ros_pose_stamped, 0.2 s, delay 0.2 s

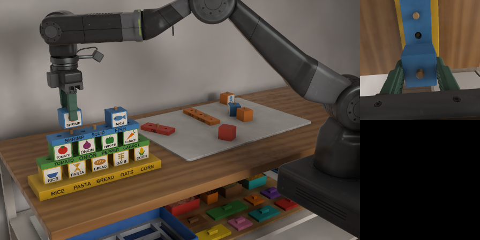R 492 576 201, 0 -1 -100, -100 0 0, 43. Base. Camera -518 902 541, 79 -52 -33, -55 -83 1
pose: {position: {x: 0.4924, y: 0.5761, z: 0.2009}, orientation: {x: 0.708, y: -0.706, z: 0.001, w: 0.003}}
gripper: {position: 0.0432}
base: {forward: 0.0000, left: 0.0000, turn_left: 0.000}

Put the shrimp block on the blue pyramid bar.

pose: {position: {x: 0.4932, y: 0.5755, z: 0.1859}, orientation: {x: 0.708, y: -0.706, z: -0.003, w: 0.002}}
gripper: {position: 0.0333}
base: {forward: 0.0000, left: -0.0002, turn_left: 0.000}
